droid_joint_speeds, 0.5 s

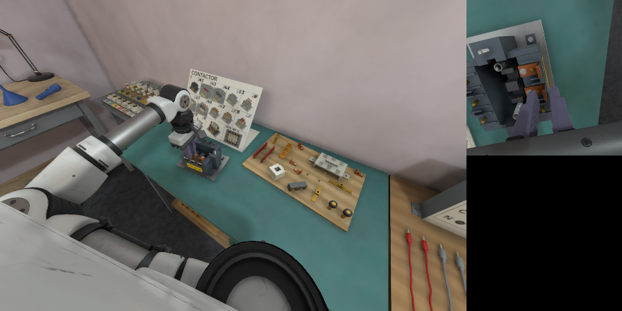R joints -98 98 81 108 80 96 83, 582 320 116, 0 0 -100, -100 9 0, 16. Torso joints 609. Base. Head 20 47. Camera 245 27 551, 64 23 -73, 34 -94 0

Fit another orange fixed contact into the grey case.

[0.23, 0.08, -0.03, 0.19, -0.10, -0.04, -0.83, 0.86, 0.001, 0.000, 0.000, 0.000, 0.00, 0.00]
